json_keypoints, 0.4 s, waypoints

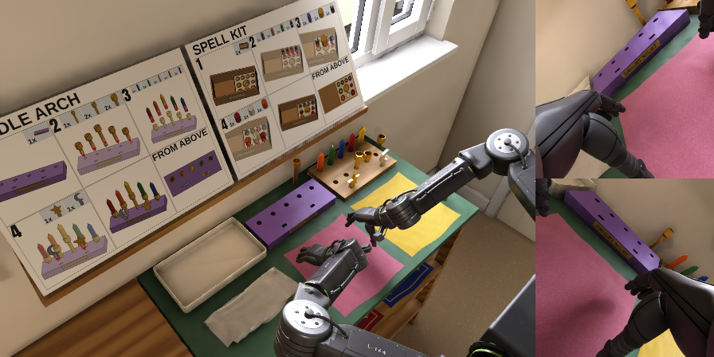R 538 -86 45, 0 0 -100, 100 1 0, 81, tips 12 -11 103, 18 89 104, 3 90 105, -10 90 102, -24 88 86. L 537 92 45, 1 0 -100, -100 0 -1, 81, tips 13 11 103, 18 -87 105, 3 -90 105, -11 -90 102, -23 -86 87. Base. Camera 118 633 1091, 53 -45 -72, -65 -76 0
{"right": {"points": [538.1, -85.7, 165.1, 487.5, -86.5, 45.2, 588.1, -85.9, 44.9], "thumb": [12.3, -10.8, 103.1], "index": [17.9, 88.7, 104.4], "middle": [3.2, 89.8, 105.4], "ring": [-10.2, 89.8, 102.2], "little": [-23.7, 87.9, 85.8]}, "left": {"points": [535.9, 92.6, 165.1, 486.4, 92.2, 44.8, 587.0, 92.3, 45.4], "thumb": [12.9, 10.8, 103.1], "index": [18.0, -86.8, 105.0], "middle": [3.3, -89.9, 105.4], "ring": [-10.9, -90.5, 102.5], "little": [-22.8, -85.6, 87.0]}, "base": [0.0, 0.0, 0.000]}

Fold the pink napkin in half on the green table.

{"right": {"points": [520.6, -88.0, 143.1, 470.6, -87.8, 22.9, 571.2, -87.3, 23.2], "thumb": [12.5, -11.0, 103.4], "index": [17.9, 89.0, 104.5], "middle": [3.3, 90.0, 105.4], "little": [-23.6, 88.1, 85.7]}, "left": {"points": [519.1, 91.0, 143.1, 469.4, 91.0, 22.8, 570.0, 90.9, 23.3], "thumb": [13.2, 10.4, 103.6], "index": [18.1, -89.0, 104.9], "middle": [3.4, -90.1, 105.4], "ring": [-11.0, -90.4, 102.5], "little": [-23.8, -87.3, 86.3]}, "base": [0.0, -0.6, 0.000]}
